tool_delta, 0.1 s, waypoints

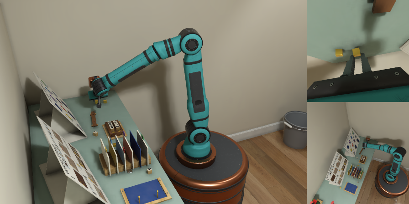R -362 919 1623, -28 72 64, -91 0 -40, 19. Camera 960, 0 50 86, 100 1 0

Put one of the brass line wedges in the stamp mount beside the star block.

R470498425474500473481
